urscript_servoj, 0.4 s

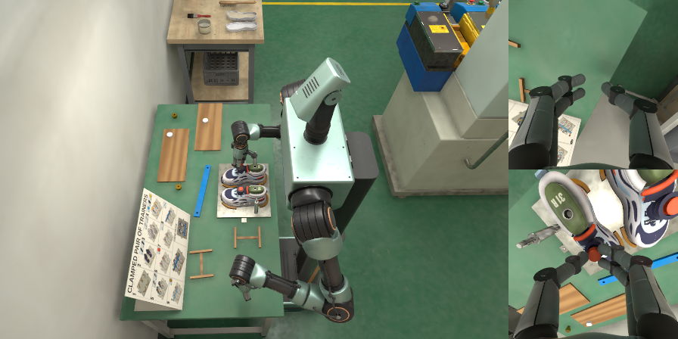R joints -25 16 131 16 -105 -49, 273 -275 1003, 0 0 -100, 50 87 0, 13, tips 0 -15 145, 12 15 147, -12 14 146. L joints -27 29 134 26 -103 -50, 267 296 1021, 0 0 -100, -33 94 0, 23, tips 0 20 145, 12 -19 146, -12 -19 147. Torso joints 928. Base. Camera 257 611 2323, -3 -54 -84, -100 2 2
servoj([-0.4433, 0.2874, 2.2911, 0.2712, -1.8253, -0.8525]) # right
rq_move(230) # right
set_thumb([0.000, -0.015, 0.145]) # right
set_index([0.012, 0.015, 0.147]) # right
set_middle([-0.012, 0.014, 0.146]) # right
servoj([-0.4791, 0.4984, 2.3464, 0.4489, -1.7894, -0.8803]) # left
rq_move(209) # left
set_thumb([0.000, 0.020, 0.145]) # left
set_index([0.012, -0.019, 0.146]) # left
set_middle([-0.012, -0.019, 0.147]) # left
set_torso([0.928])
set_base([0.000, 0.000, 0.0000])

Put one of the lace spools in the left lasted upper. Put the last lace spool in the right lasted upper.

servoj([-0.4531, 0.2586, 2.2712, 0.2299, -1.7969, -0.8799]) # right
rq_move(255) # right
set_thumb([0.000, -0.012, 0.144]) # right
set_index([0.012, 0.013, 0.146]) # right
set_middle([-0.012, 0.011, 0.145]) # right
rq_move(208) # left
set_thumb([0.000, 0.021, 0.145]) # left
set_middle([-0.012, -0.019, 0.146]) # left
